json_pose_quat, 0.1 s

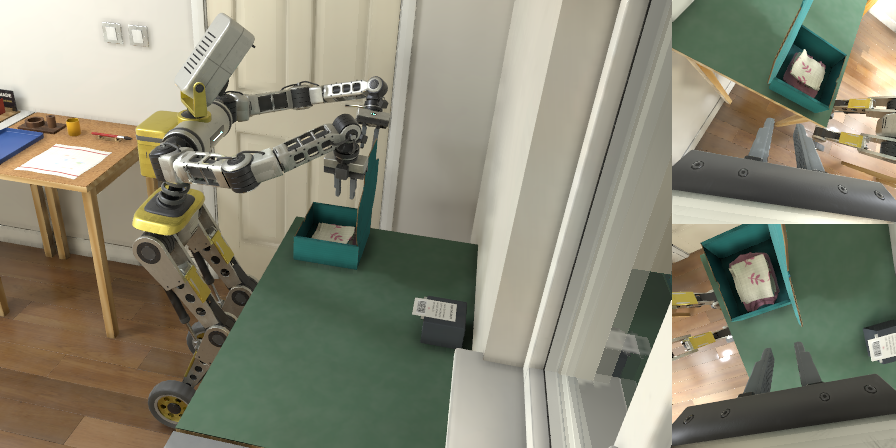R 554 -192 309, 0 19 -98, 99 -11 -2, 30. L 549 276 254, -1 -57 -82, -97 -20 15, 28. Base. Camera 793 -1731 1124, -14 85 -51, 98 19 5
{"right": {"position": [0.554, -0.192, 0.309], "rotation": [0.070, -0.742, -0.663, -0.063], "gripper": 0.030}, "left": {"position": [0.549, 0.276, 0.254], "rotation": [0.237, 0.752, -0.588, 0.179], "gripper": 0.028}, "base": [0.000, 0.000, 0.000]}

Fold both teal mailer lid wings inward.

{"right": {"position": [0.572, -0.180, 0.307], "rotation": [0.072, -0.733, -0.673, -0.069]}, "left": {"position": [0.577, 0.257, 0.263], "rotation": [0.251, 0.713, -0.618, 0.217]}}
